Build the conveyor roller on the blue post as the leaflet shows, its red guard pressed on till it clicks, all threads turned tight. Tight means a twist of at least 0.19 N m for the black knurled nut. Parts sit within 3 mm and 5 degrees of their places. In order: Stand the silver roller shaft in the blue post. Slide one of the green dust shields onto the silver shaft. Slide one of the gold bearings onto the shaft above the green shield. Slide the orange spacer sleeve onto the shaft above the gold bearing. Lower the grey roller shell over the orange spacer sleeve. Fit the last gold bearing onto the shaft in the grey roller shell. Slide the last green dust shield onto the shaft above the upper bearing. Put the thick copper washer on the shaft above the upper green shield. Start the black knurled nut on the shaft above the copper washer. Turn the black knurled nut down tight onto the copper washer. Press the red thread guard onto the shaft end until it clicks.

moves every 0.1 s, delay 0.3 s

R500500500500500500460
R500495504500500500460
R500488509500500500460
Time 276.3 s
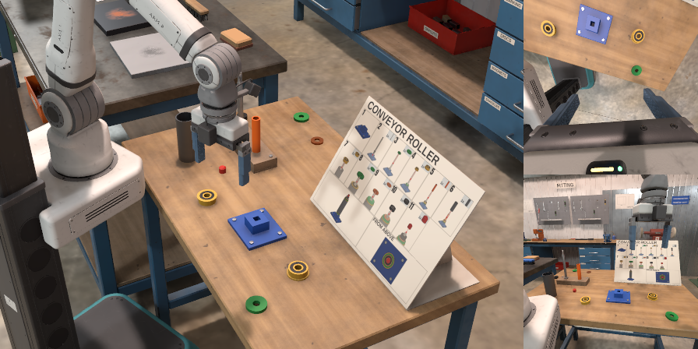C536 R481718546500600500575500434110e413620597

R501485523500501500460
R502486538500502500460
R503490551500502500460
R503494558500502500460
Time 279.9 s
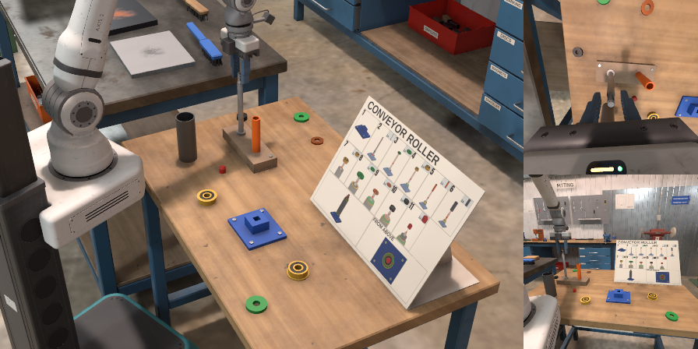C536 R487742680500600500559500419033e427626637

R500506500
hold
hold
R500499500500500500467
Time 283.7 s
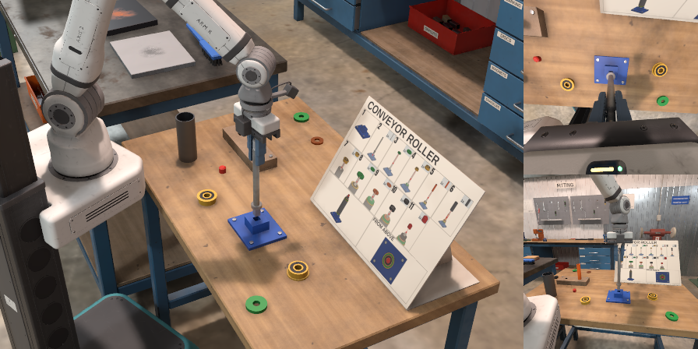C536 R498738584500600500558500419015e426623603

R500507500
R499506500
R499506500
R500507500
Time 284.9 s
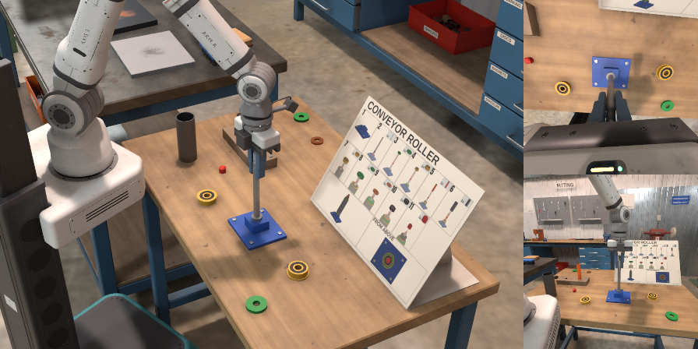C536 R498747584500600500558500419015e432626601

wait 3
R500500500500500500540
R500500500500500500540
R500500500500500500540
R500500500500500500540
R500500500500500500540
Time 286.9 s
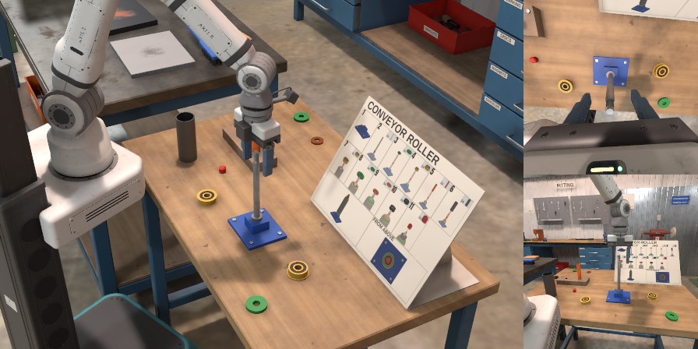C536 R498737584500600500558500419068e426623603

R499492462495509508500
R499507449494513512500
R499519443493516516500
R499527444492517518500
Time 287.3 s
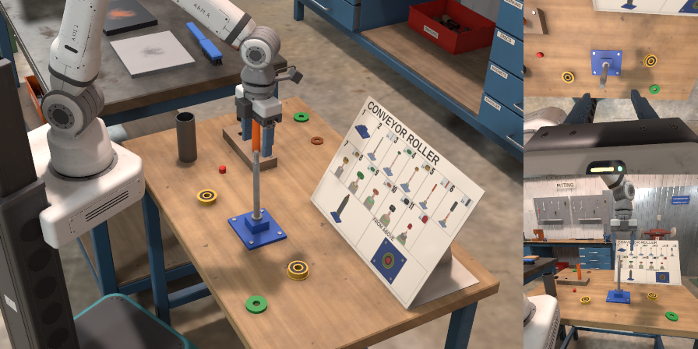C536 R497725575493600496552500415068e424623602

R498532447492518519500
R498536449493519520500
R499539452495519521500
R499543455497519521500
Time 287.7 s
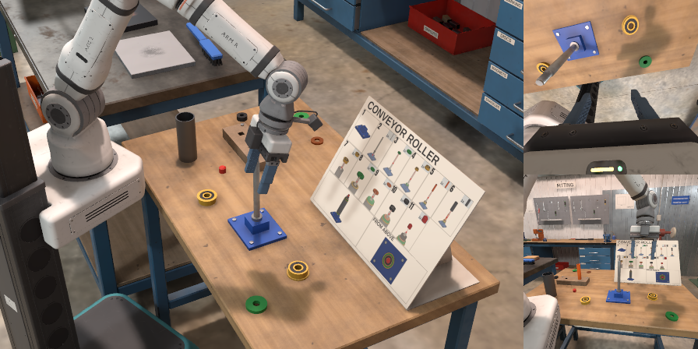C536 R497735551466594491528501404068e444634589

R498548459498518520500
R498551465499516518500
R499551474500513515500
R499546483501510512500
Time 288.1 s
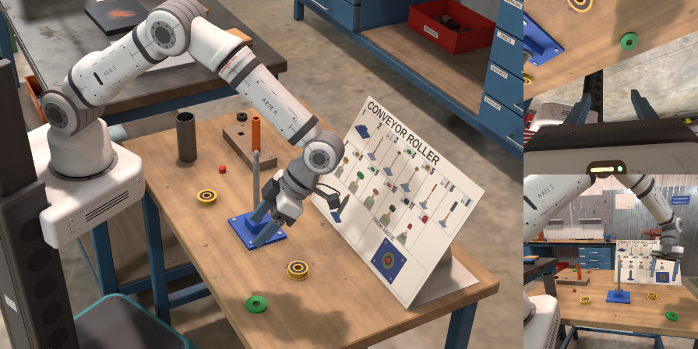C536 R497754531437578501500501400068e464661570

R499535491501507507500
R499522497500504503500
R500510499500501501500
hold
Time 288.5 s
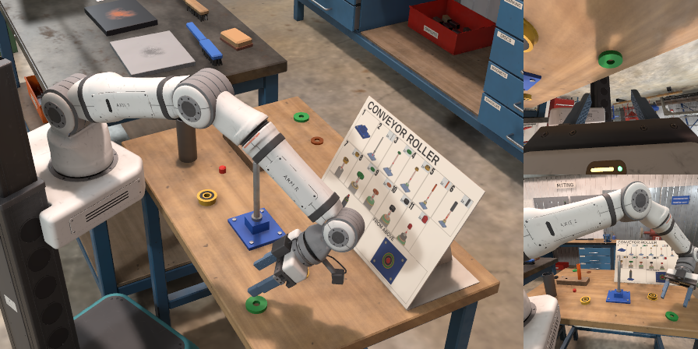C536 R496773523425565513483500401068e473689559

hold
hold
hold
R499506500500500500496
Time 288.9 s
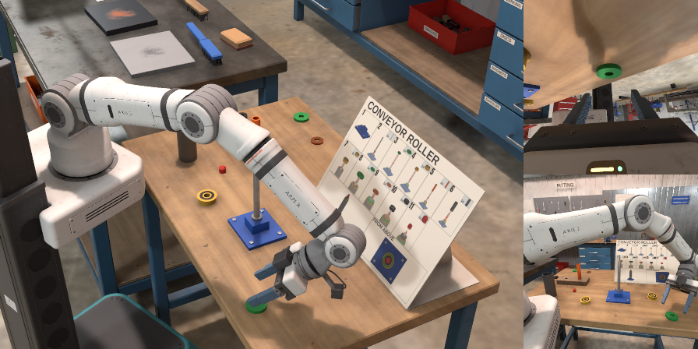C536 R496776522425564514482500402068e474692558

R499512500
R499518500
R500519500
R500516500
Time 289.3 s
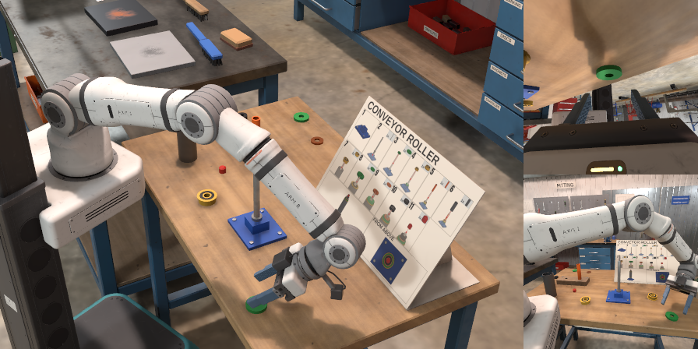C536 R496779522425564514482500402064e474693558

R500510500
R500505500
hold
R500500500
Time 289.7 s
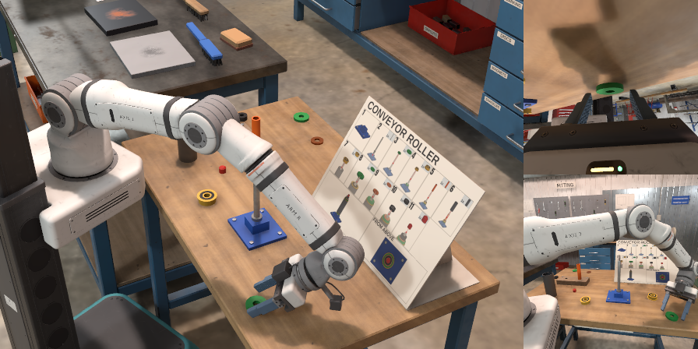C536 R496785522424564514482500402064e475698557

hold
R500500500500500500475
hold
hold
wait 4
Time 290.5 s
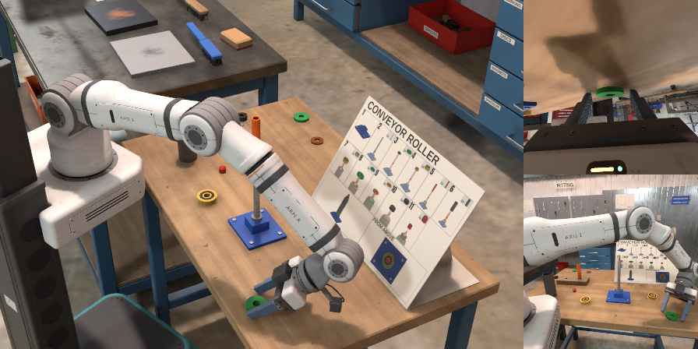C536 R496786522425564514482500402064e475699557

hold
R500498501
R500490501500501500493
R500480503500502500504
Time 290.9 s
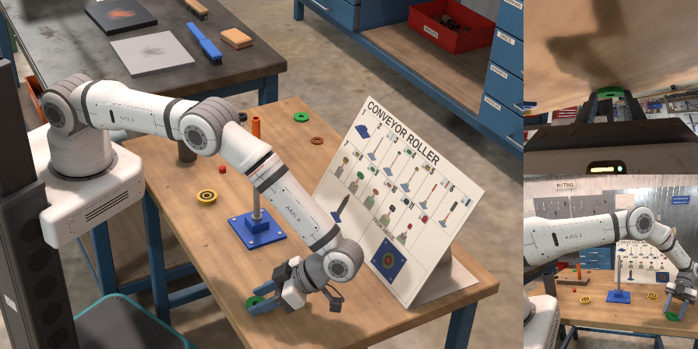C536 R496786522425564514482500402044e475699557

R500468511500504500500
R500459520500506500500
R501453528500509500500
R501452534500511500500
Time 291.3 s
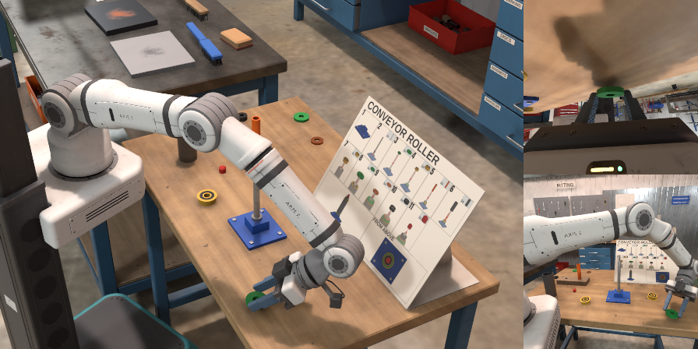C536 R496780524425564515480500402044e474692559

R501453538500512501500
R501454541500513501500
R502456542501514500500
R502458543501514500500
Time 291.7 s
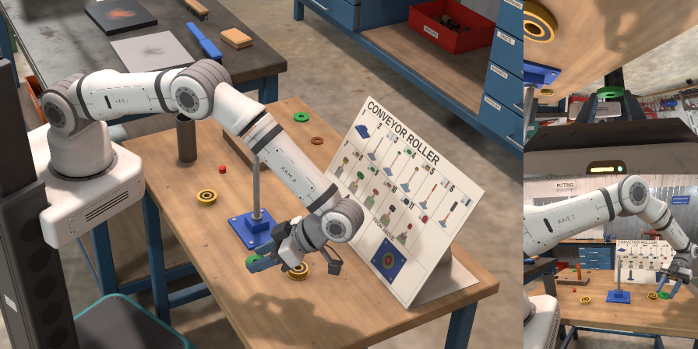C536 R496760536428565525467500406044e470673565

R501459545500514500500
R501460546500514500500
R502463548501513500500
R502467548501512501500
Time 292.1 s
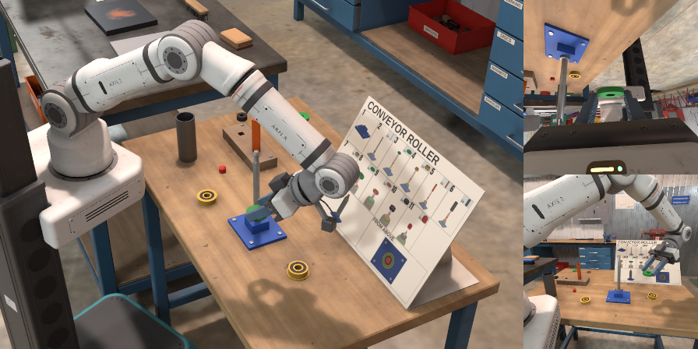C536 R497739557435565540447499416044e463657573

R502475545500509501500
R501485538500507500500
R501499526501505500500
R501509514501503500500
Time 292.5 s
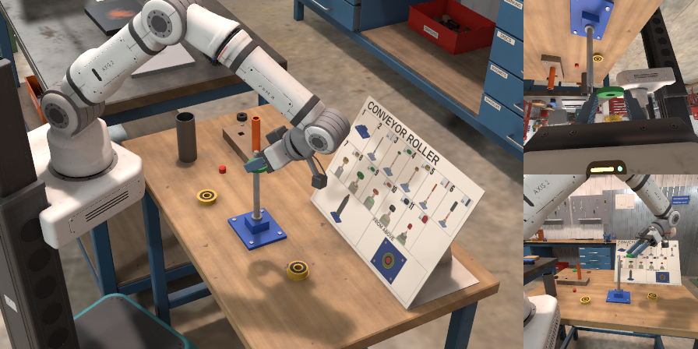C536 R497726575442564550434499425044e456645582

R501509505
hold
hold
hold
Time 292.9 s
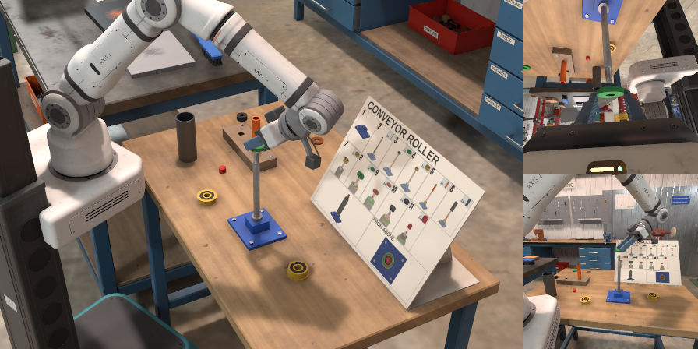C536 R497726585445564554430500429044e455643585

R498504501
R497508501
R498509501
R500509500
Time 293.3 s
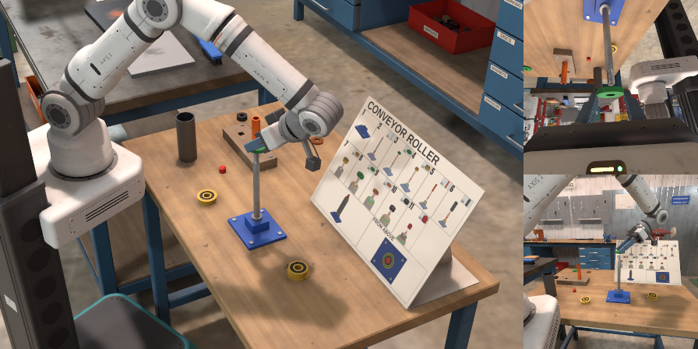C536 R497727585445564554430500429044e455643585

R500511500
R500514500
R500516500
R499518500
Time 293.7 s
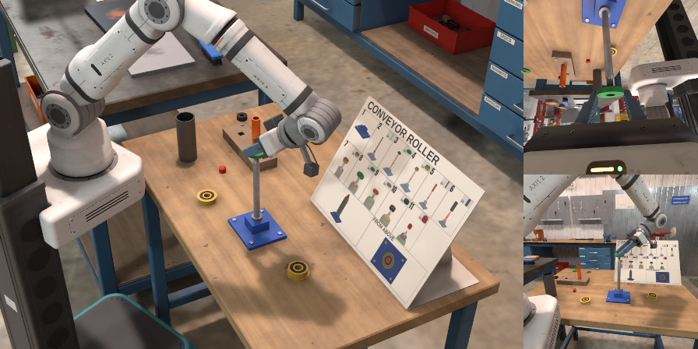C536 R496732586445564554430500429044e456645585

R499523500
R500530500
R501538500
R500543500
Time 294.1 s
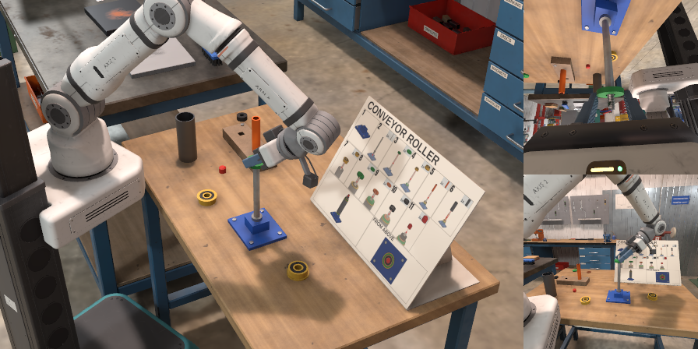C536 R496740586445564554430500429044e459648583

R500545500
R500545500
R500541500
R500535500
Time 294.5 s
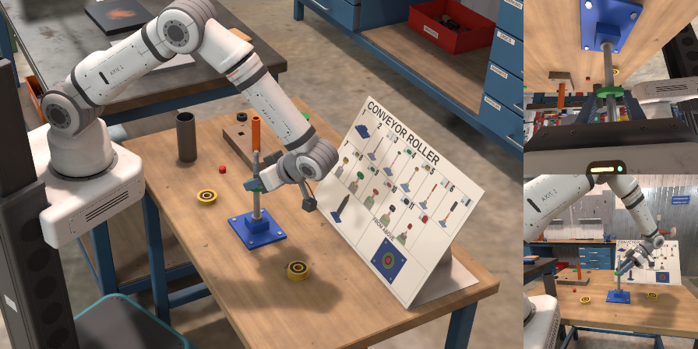C536 R496760585445564554430500429044e467657580

R500524500
R500514500
hold
hold
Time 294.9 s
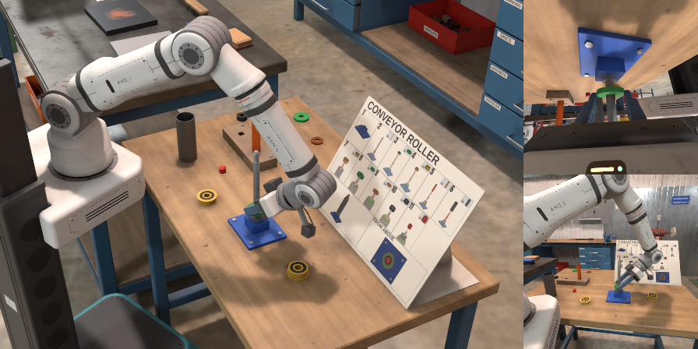C536 R497773585445564554430500429044e472666578

hold
R500500500
R500500500500500500523
hold
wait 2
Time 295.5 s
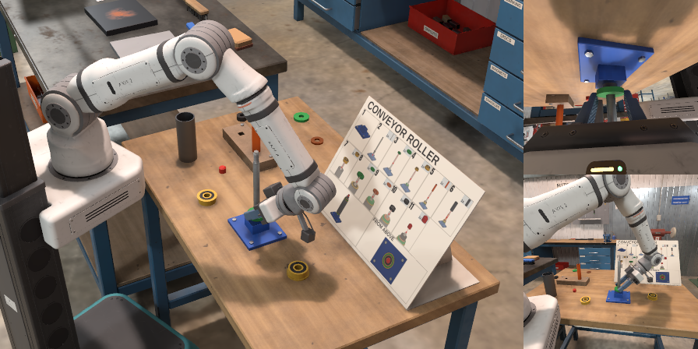C536 R496775585445564554430500429044e473667578

hold
hold
R501499499
R506497493500502500500
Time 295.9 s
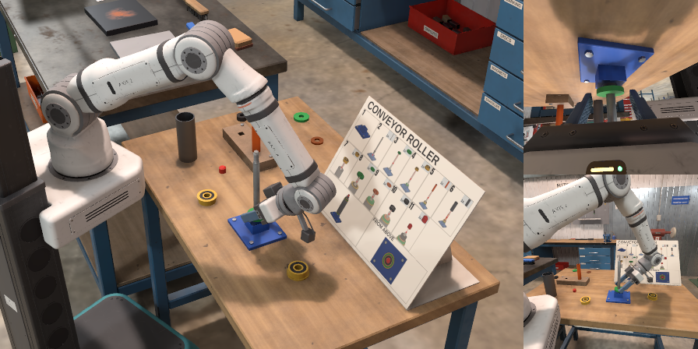C536 R496775585445564554430500429067e473667578

R513494484500504500500
R521491472500509500500
R527491462500514500500
R531493454500519500500
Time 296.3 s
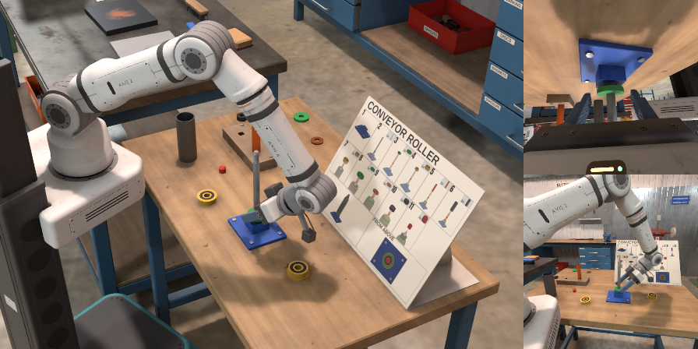C536 R498774583447564555428500430067e472668576

R532497451500521500500
R529502452500519500500
R524507457500516500500
R517511469500511499500
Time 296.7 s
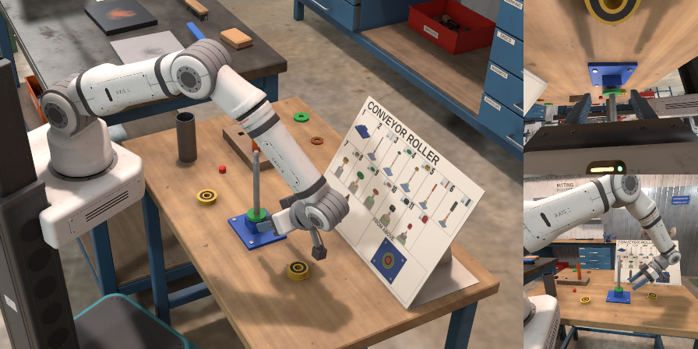C536 R511770566460564566414500449067e471677563

R510513482500506499500
R504509493500503500500
hold
R500500500
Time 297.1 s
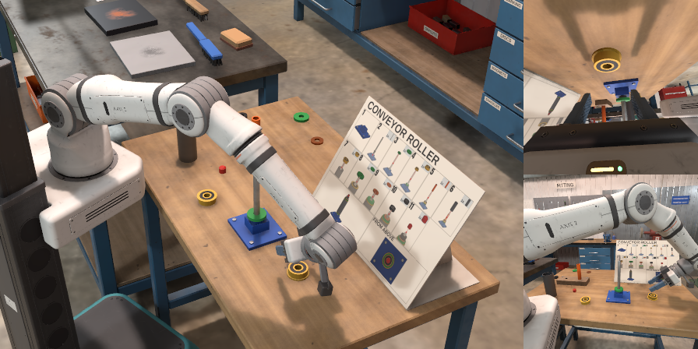C536 R520773550475564572406500467067e470690554

hold
R500501500500500500496
R500506500
R500512500
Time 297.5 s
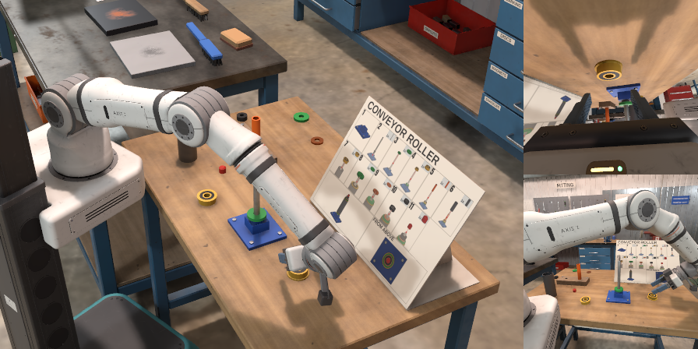C536 R520775549476564573405500469067e470691554

R500518500
R499519500
R499516501
R500511500
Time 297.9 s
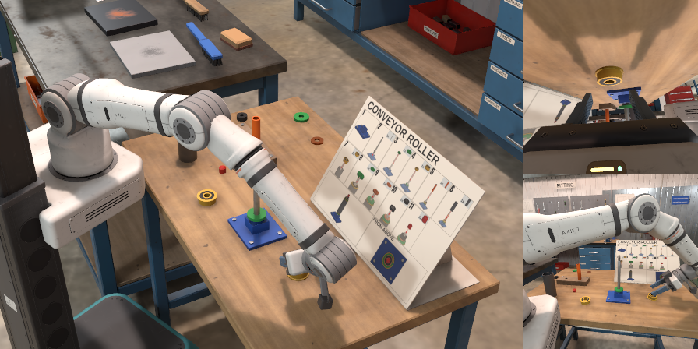C536 R520781549476564573405500469063e471694553

hold
hold
hold
hold
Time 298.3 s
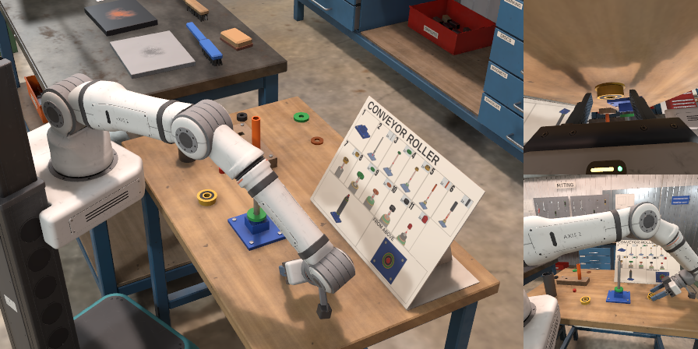C536 R520785549476564573405500469063e472698553

R500500500499500500460
R500500500499500500460
R500500501500500500460
R500500500500500500460
R500500500500500500460
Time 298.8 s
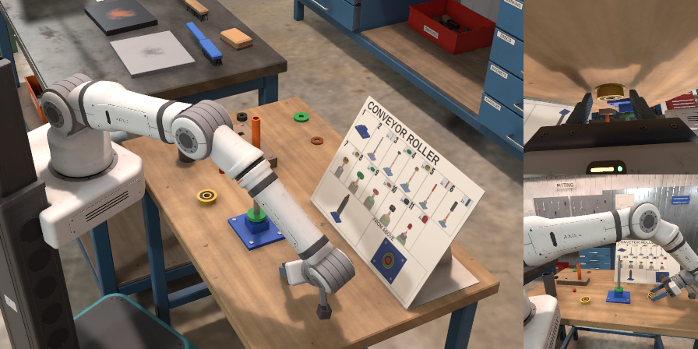C536 R520785549476565572405500469054e472697553

R500500500500500500490
R500498500500500500490
R499490501500500500490
R498479502500499500500
R496465507500498500500
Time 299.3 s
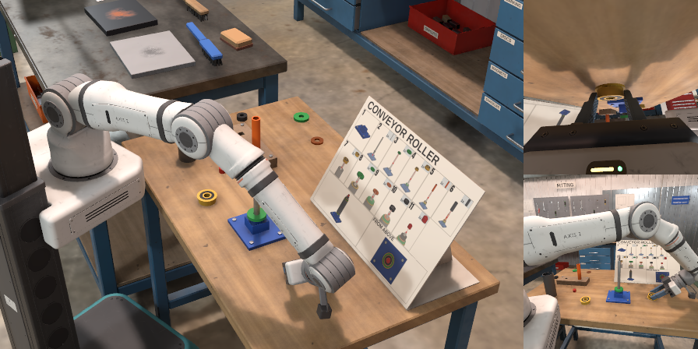C536 R520785549476565572405500469044e472697553

R493455513500497500500
R488448519500496500500
R485446523501495500500
R484447526501494500500
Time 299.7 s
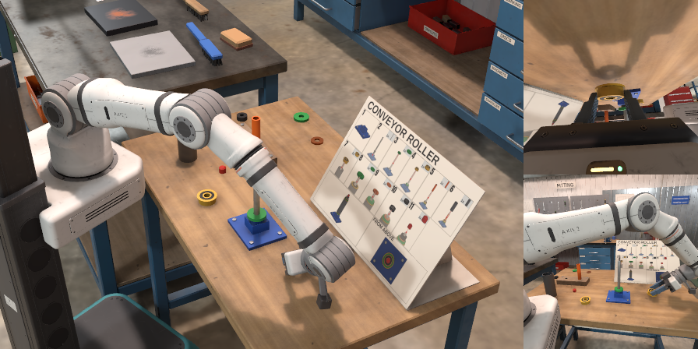C536 R519774551475565572406500467044e469685556

R483448527500494500500
R482448529500494500500
R480450531500494501500
R479453532501495501500
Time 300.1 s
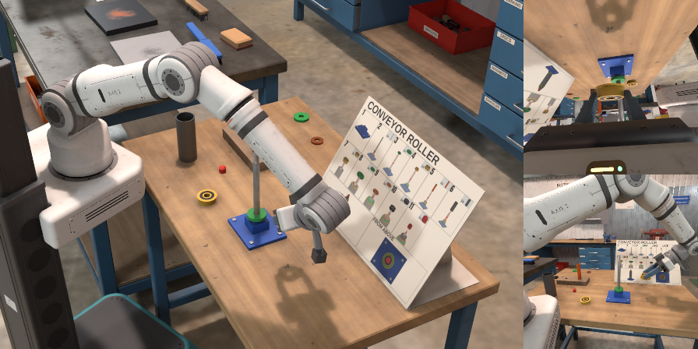C536 R512751561470565570408500460044e463663566

R480457533501495500500
R481467531501496500500
R484479526500497501500
R489495517
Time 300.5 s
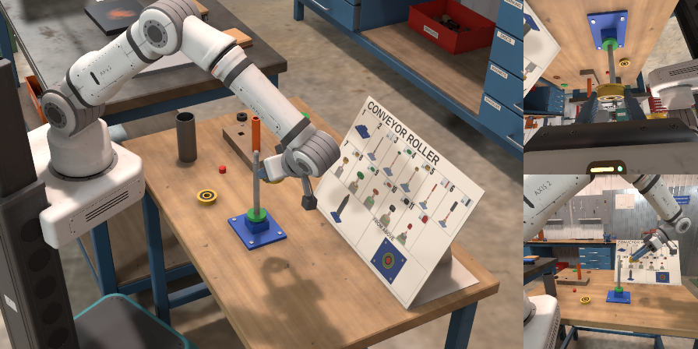C536 R504731575464565567412500453044e453645577

R494507509
R498508503
R500503501
hold
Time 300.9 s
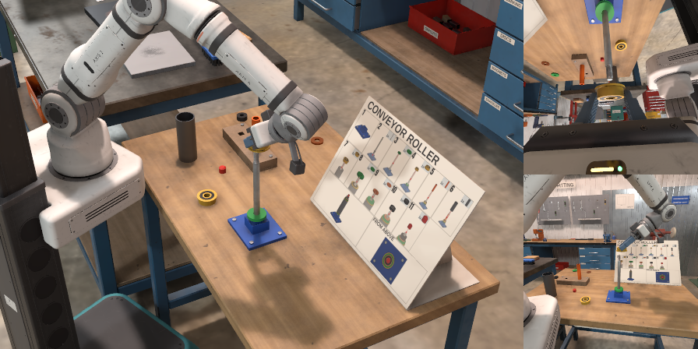C536 R497724584461565566414500450044e449640583

hold
R499504501
R498508502
R499510502
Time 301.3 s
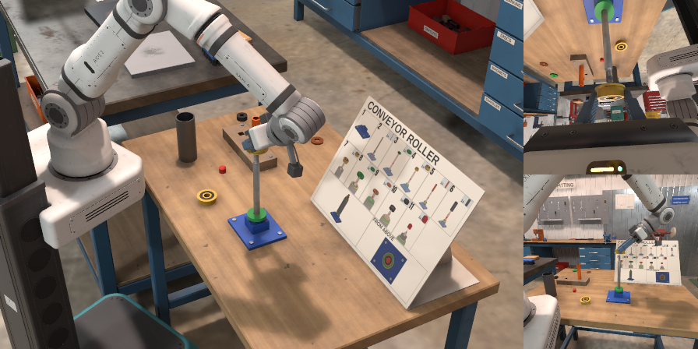C536 R497726585461565566414500450044e449640583

R500511501
R500514500
R500516500
R500519500
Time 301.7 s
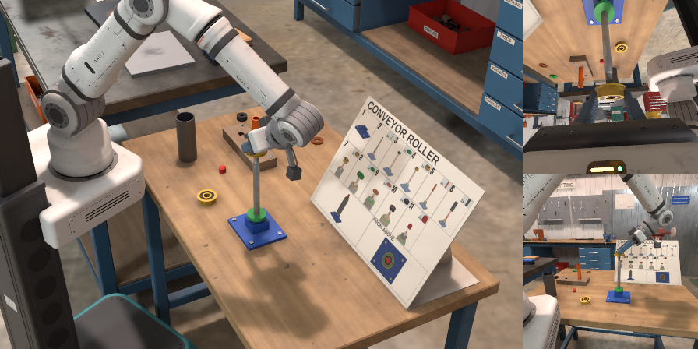C536 R497729586461565566414500450044e451641582

R500522500
R500532500
R500541500
R500547500
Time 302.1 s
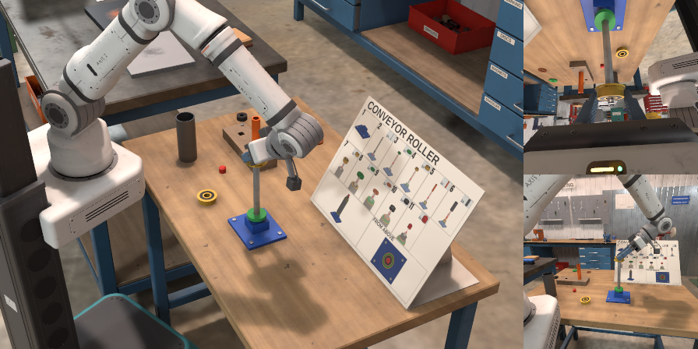C536 R497737586461564566414500450044e454644580

R500548500500499499500
R500546500
R500540500
R500528500
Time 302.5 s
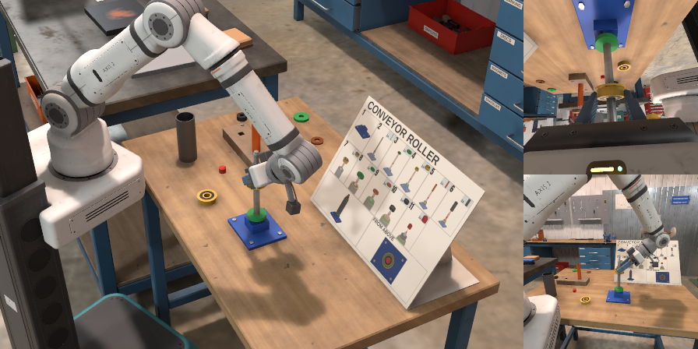C536 R497758586461564566414500449044e462654576

R500516499
R500507499
hold
hold
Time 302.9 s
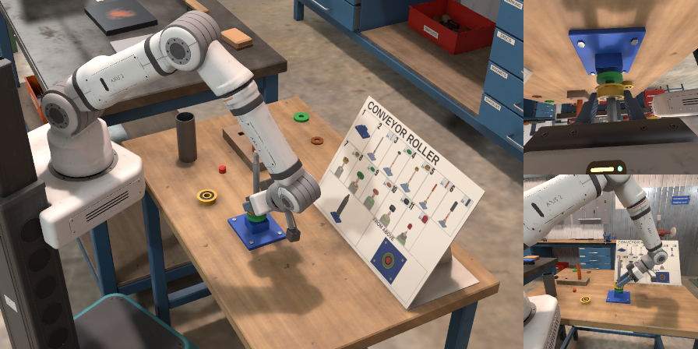C536 R497771586461564566414500449044e467662574

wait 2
R499499501500500500515
hold
R500500500
hold
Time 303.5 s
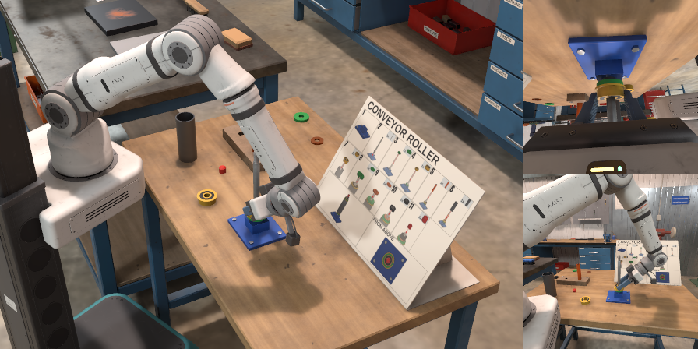C536 R497772586461565566414500449044e467662574

hold
hold
R504497497
R510493493499499499500
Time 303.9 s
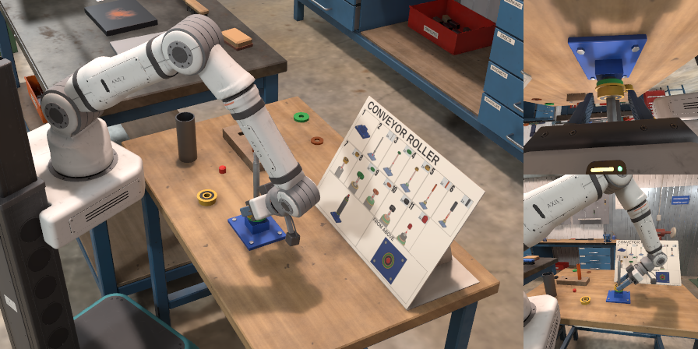C536 R497772586461565566414500449059e467662574

R520488490496497498500
R530481492494495497500
R535476504493493495500
R534474521491492494500
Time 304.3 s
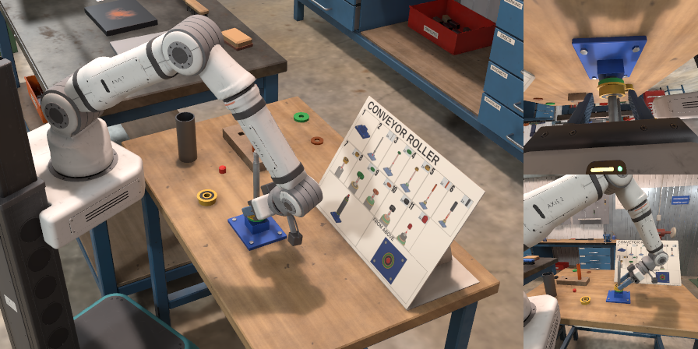C536 R500770584461566564415500448059e468662574

R529475537489490492500
R521478548489488490500
R513482554489488489500
R507485557488488488500
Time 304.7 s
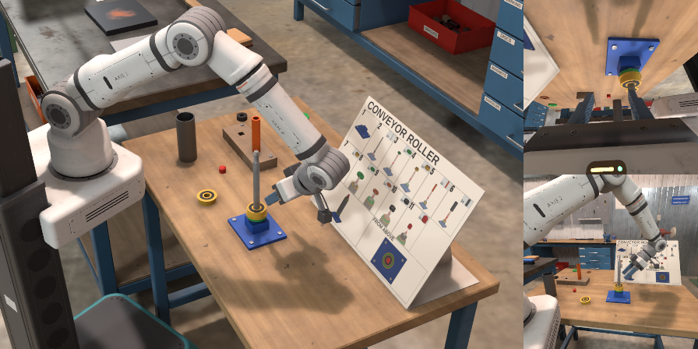C536 R516758591460578548422500437059e469657586

R502488558488487487500
R498490558489487487500
R493491558491487487500
R489493558492487486500
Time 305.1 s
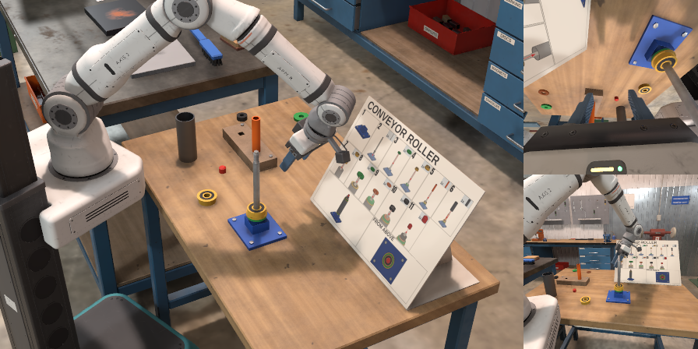C536 R519752612467590529434500425059e462645606

R484495556492488486500
R478497554493489488500
R472499547495491489500
R467502537496493491500
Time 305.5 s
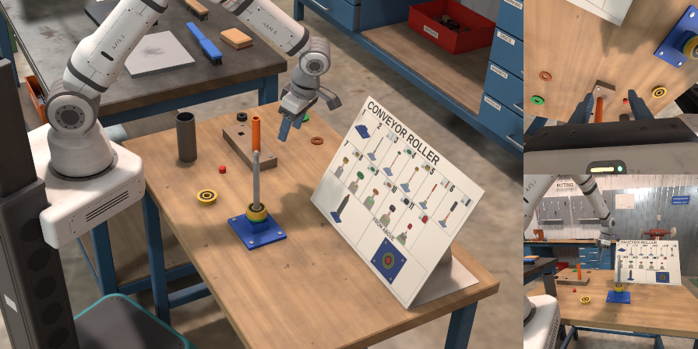C536 R514749641485598508452500412059e450636622

R468503524498494493500
R474503512499496496500
R484503504499498498500
R493501501
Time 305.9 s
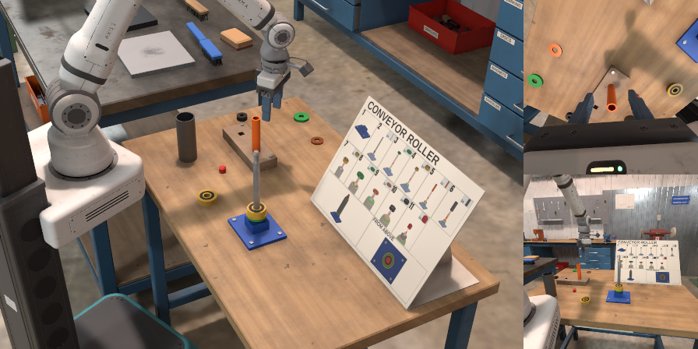C536 R503749656497600501462500408059e438630630

hold
hold
hold
hold
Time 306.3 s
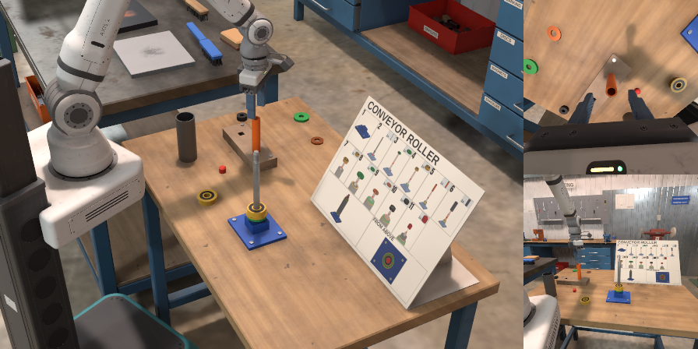C536 R497750659501600500464500407059e435628631

R500507499500500500483
R500514499
R500519499
R500520500
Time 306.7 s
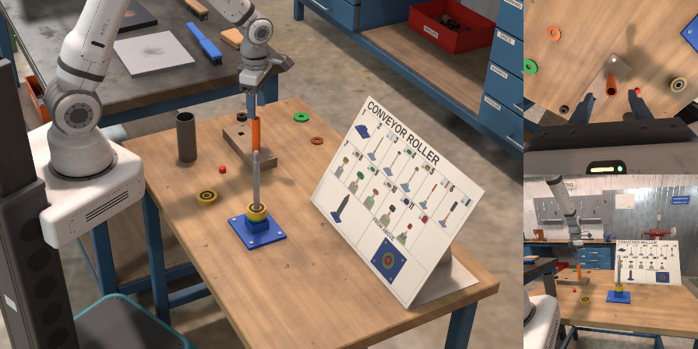C536 R497751658500600500464500407058e436629631

R500516500
R500511500
hold
hold
